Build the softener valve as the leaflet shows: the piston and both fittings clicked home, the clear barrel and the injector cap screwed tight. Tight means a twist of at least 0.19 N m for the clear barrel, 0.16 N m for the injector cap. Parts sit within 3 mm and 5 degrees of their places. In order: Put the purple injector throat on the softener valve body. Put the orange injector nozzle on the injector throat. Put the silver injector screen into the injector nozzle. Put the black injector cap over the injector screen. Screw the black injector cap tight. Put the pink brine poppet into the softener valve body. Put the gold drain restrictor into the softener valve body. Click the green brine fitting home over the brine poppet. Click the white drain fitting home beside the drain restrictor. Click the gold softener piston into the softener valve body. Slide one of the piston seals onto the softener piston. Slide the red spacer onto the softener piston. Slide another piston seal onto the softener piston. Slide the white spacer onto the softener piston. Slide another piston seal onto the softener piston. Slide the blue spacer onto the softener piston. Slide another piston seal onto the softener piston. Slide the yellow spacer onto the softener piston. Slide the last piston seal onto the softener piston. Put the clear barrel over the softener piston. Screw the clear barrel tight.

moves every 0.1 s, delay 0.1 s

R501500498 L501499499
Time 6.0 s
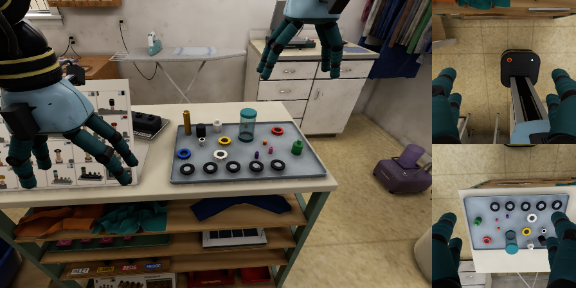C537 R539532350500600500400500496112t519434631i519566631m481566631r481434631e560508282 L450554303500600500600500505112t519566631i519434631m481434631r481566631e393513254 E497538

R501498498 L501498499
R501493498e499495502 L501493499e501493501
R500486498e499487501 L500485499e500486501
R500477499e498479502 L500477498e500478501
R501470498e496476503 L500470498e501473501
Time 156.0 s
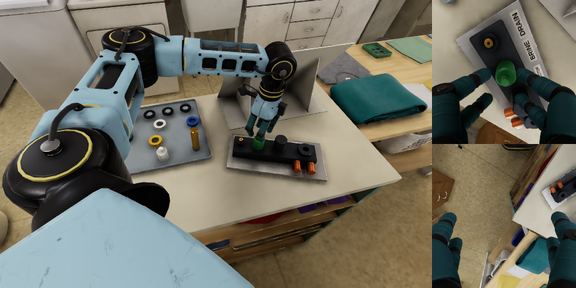C552 R618526281500600500431500572112t519434631i519566631m481566631r481434631e581503221 L531612352499600497560502580030t519523631i519477631m481477631r481523631e454552343 E546552

L433481495
L425499495500500501500
L422511495
L421516495501500501500
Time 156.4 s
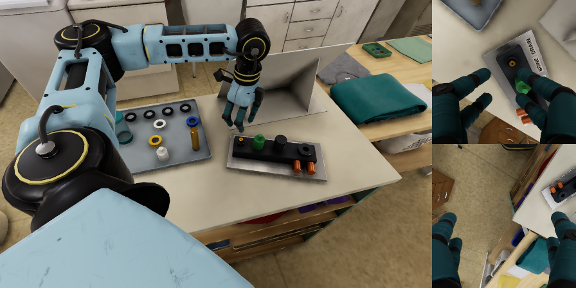C552 R618526281500600500431500572112t519434631i519566631m481566631r481434631e581503221 L511606352500600498560502580032t519524631i519476631m481476631r481524631e432551337 E546552

L421518494
L422518494
Re500501502 L422518494500500500500e445498446
L422519494e450497442
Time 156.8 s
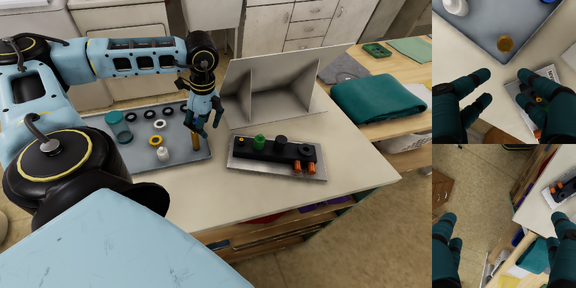C552 R618526281500600500431500572112t519434631i519566631m481566631r481434631e582503221 L485612350500600499560501580032t519524631i519476631m481476631r481524631e411550321 E546552

L425521494501500500500e458498442
L432522494e469497448
L449523495
L466522496
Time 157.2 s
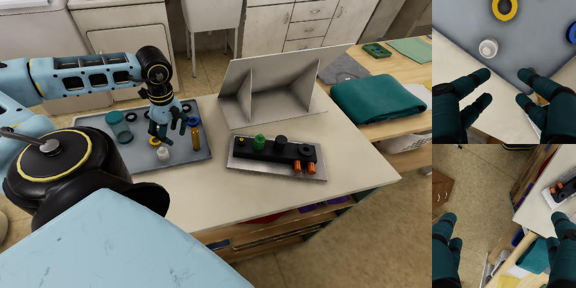C552 R618526281500600500431500572112t519434631i519566631m481566631r481434631e582503222 L461619349501600500561500580032t519524631i519476631m481476631r481524631e400549303 E546552

L483516498
hold
hold
L499500498
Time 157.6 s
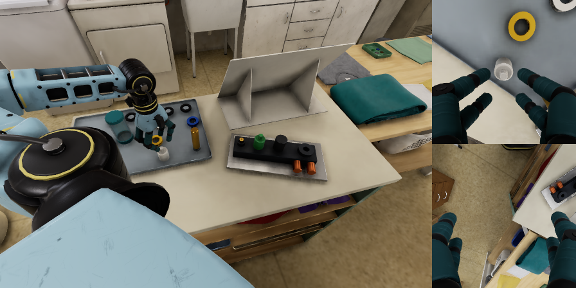C552 R618526281500600500431500572112t519434631i519566631m481566631r481434631e582503222 L455624349500600500561500580032t519524631i519476631m481476631r481524631e398548301 E546552

hold
hold
L501508498
L501518498
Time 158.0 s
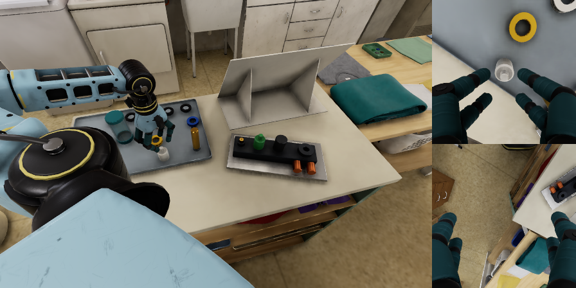C552 R618526281500600500431500572112t519434631i519566631m481566631r481434631e582503222 L455624349500600500561500580032t519524631i519476631m481476631r481524631e399548301 E546552

L501528498
L501532498
L500529498
L500522498t500495500i500504500m500505500r500495500
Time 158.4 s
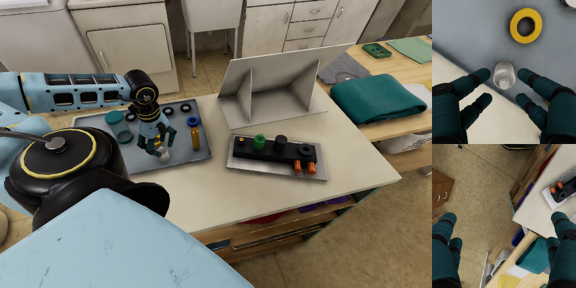C552 R618526281500600500431500572112t519434631i519566631m481566631r481434631e582503222 L455634349500600500561501580032t519524631i519476631m481476631r481524631e400548305 E546552

L500513498
Lt500495500i500504500m500505500r500495500e500504502
Lt500495500i500504500m500505500r500495500
Lt500495500i500504500m500505500r500495500
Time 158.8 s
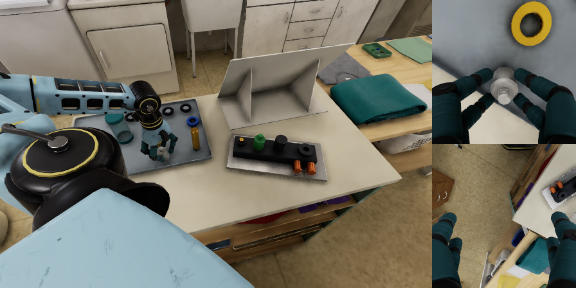C552 R618526281500600500431500572112t519434631i519566631m481566631r481434631e582503221 L455638348500600500561500580023t519519631i519480631m481481631r481519631e401549306 E546552

Lt500495500i500504500m500505500r500495500
Lt500495500i500504500m500505500r500495500
Lt500499500i500504500m500501500r500495500
Lt500501500i500504501r500495500
